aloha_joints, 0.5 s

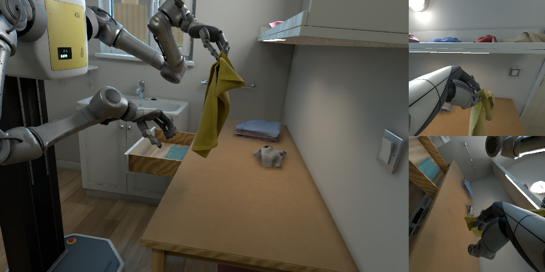R joints 16 42 -60 132 -7 -48 12, 490 -66 1022, 59 4 -80, 33 90 29, 43, tips 14 21 134, 25 80 135, 7 80 135, -12 81 131. L joints 56 25 -40 125 18 -105 101, 643 13 1310, 35 -48 -81, -90 -41 -15, 0, tips 19 -54 132, 25 -71 135, 6 -68 135, -12 -66 131. Torso joints 897. Base. Camera 729 -947 1363, -10 94 -33, 99 14 8
[0.983, 0.443, -0.707, 2.179, 0.306, -1.830, 1.761, 0.00, 0.019, -0.054, 0.132, 0.025, -0.071, 0.135, 0.006, -0.068, 0.135, -0.012, -0.066, 0.131, 0.274, 0.741, -1.049, 2.299, -0.130, -0.843, 0.204, 0.41, 0.014, 0.021, 0.134, 0.025, 0.080, 0.135, 0.007, 0.080, 0.135, -0.012, 0.081, 0.131, 0.897, 0.000, 0.000, 0.000]

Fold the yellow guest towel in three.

[1.032, 0.401, -0.720, 2.151, 0.275, -1.917, 1.810, 0.00, 0.022, -0.079, 0.118, 0.023, -0.055, 0.130, 0.006, -0.059, 0.132, -0.012, -0.066, 0.131, 0.435, 0.603, -1.244, 2.245, -0.216, -1.024, 0.048, 0.41, 0.014, 0.021, 0.133, 0.025, 0.080, 0.135, 0.007, 0.080, 0.135, -0.012, 0.081, 0.131, 0.898, 0.000, 0.000, 0.000]
